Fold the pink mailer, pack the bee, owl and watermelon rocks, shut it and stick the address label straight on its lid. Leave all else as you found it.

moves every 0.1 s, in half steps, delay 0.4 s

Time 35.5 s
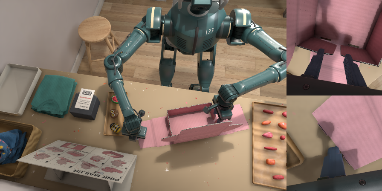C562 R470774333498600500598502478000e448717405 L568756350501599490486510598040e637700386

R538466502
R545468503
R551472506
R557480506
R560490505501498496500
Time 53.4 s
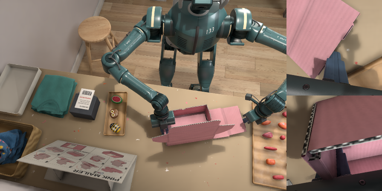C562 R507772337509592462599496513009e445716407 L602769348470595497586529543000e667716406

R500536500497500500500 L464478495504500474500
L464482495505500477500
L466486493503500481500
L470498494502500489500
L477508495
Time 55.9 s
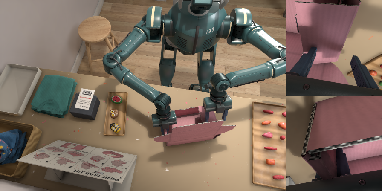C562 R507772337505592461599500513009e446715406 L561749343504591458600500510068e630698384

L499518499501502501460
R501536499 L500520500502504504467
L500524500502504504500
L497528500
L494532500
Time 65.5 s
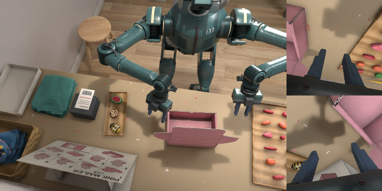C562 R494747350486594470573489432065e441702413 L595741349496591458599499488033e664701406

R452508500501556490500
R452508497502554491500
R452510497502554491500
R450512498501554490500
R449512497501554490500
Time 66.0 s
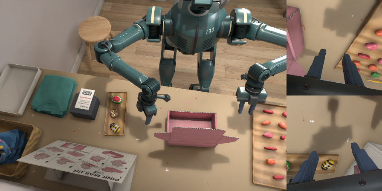C562 R479748350482596480527486405065e438704416 L596741349496591458599499488033e664701406

R450510495504554490500e493502507
R450510495504554490500
R450510495501554490500
R450512498501554490500
R450510498502554491500
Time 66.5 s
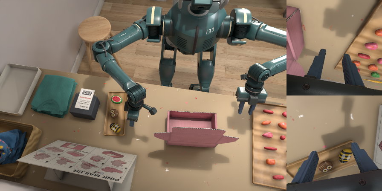C562 R466751350484598492475488404065e435707418 L596741349496591458599499488033e664701406

R450510495502554491500
R450512495501554490500
R453512498500550492500
R472506499501530496500
R490502499501510499500
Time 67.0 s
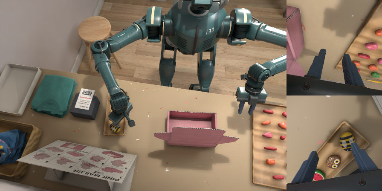C562 R452754349492600501429495430065e433709420 L596741349496591458599499488033e664701406

hold
hold
hold
hold
R503498500
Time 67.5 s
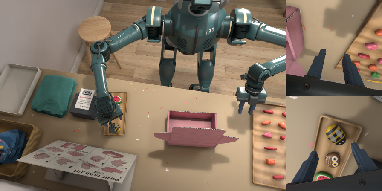C562 R444756349498600503411500454065e432710421 L596741349496591458599499488033e664701406

hold
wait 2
R498524496500496500491
R497546492500492500500
R495556488500490500500
R495552488500492500500
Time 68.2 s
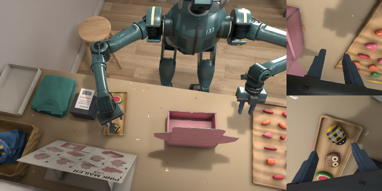C562 R444756348498600503411500454065e432710421 L596741349496591458599499488033e664701406

R498540493500496500500
R500530497
R500526500
R500522500
R500514500
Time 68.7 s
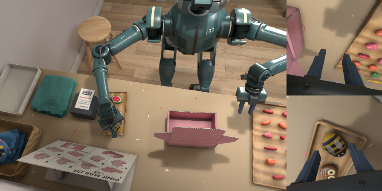C562 R443769346498600503415500448056e433715419 L596741349496591458599499488033e664701406

hold
hold
R500498500500498500473
hold
hold
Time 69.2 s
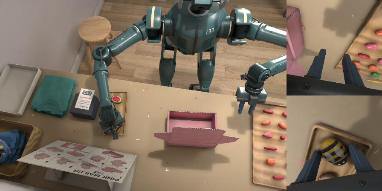C562 R443773346498600503415500448056e433717419 L596741349496591458599499488033e664701406

hold
hold
hold
hold
hold
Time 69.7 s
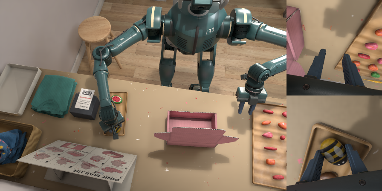C562 R443773346498600503415500447044e433717419 L596741349496591458599499488033e664701406

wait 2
R500466500
R503434497499498501500
R516424479499480501500e522462479 L500500500
R529432462500460503500
R544442467500452506500
R556456486499450504500
R567470507499450504500
R579478523499450504500
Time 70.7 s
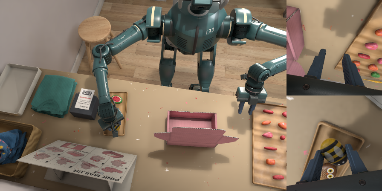C562 R445760343497600502421499438044e438710415 L595741349496591458599499488033e664702406

R584482530500452503500
R582484531500452503500
R585486531500450503500
R585486528500450503500
R585486523500452503500
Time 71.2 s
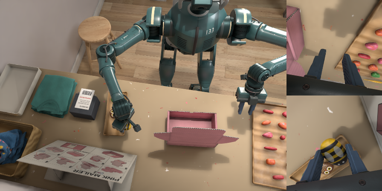C562 R463750343492600498459495409044e440706413 L596741349496591458599499488033e664702406

R586490515502452504500
R588494501500450506500
R587498487499450504500
R588502483500452503500e556488467
R590502481500452503500
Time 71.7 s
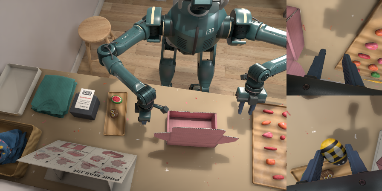C562 R487746350490599494505494400044e445704409 L596741349496591458599499488033e664702406

R588500480499450504500
R585500480497450503500
R590500481497450503500
R590500481499452504500
R588500480499452504500
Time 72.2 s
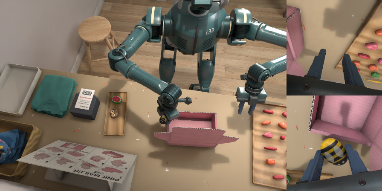C562 R511746346490599489550496414044e461701399 L596741349496591458599499488033e664701406

R585500480499452504500
R584502482499450504500
R578512482500452503500
R557542479499468501500
R531574477499484501500
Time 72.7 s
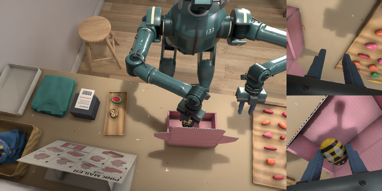C562 R536747340492598484584498446044e482702393 L596741349496591458599499488033e664701406

R513596477
R502598477499498499500
R498568487
R497534497
R499518501
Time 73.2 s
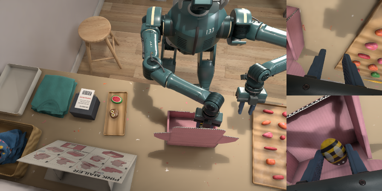C562 R551758334495598482597500475044e495710391 L596741349496591458599499488033e664701406

R500516500500500500512
hold
R500502500
hold
hold
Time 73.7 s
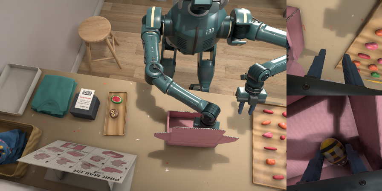C562 R551772332496598481597499475044e495716390 L596741349496591458599499488033e664701406

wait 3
R501454511
R503408524
R504390528
R496404526501502501519
R457440523501508501500
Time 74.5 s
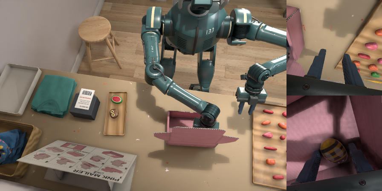C562 R551770333496598481597499475056e494714390 L596741349496591458599499488033e664702406

R419478521500514500500
R399494519501520499500
R396496519501520499500
R396496519503520500500
R399496519503520500500
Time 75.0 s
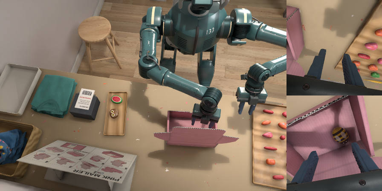C562 R543749340494598481595499470075e484703392 L596741349496591458599499488033e664702406

R396496519501520501500
R399496519500520500500
R399496519500520500500
R401496521501520501500
R401500523503520500500
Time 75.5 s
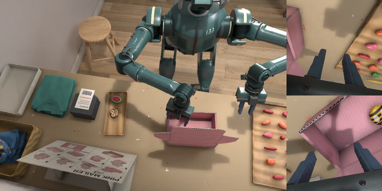C562 R514747346492598483588499452075e459703400 L596741349496591458599499488033e664702406

R399504525503518500500
R399510528501518501500
R402514530500520500500e442506561
R404518532500520500500
R404518532501520501500
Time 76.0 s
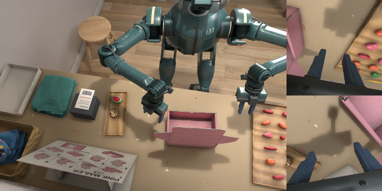C562 R487747352489598485577499437075e440705413 L596741349496591458599499488033e664702406

R405520530503520500500
R404520532501520499500
R405520533500518500500
R412518531501518501500
R446510518
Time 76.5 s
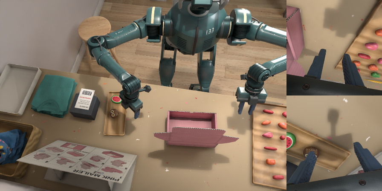C562 R460752361487598488564499423075e426709430 L596741349496591458599499488033e664702406

hold
R500500500499500501500
hold
L500500500
R499508499500500500492
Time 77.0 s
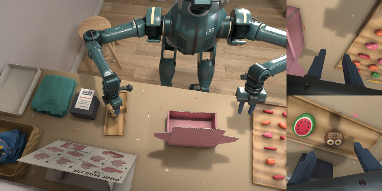C562 R442755367486599490554499416075e421712441 L596741349496591458599499488033e664702406

R497546492
R494582489
R494570492
R497538497
R501524501
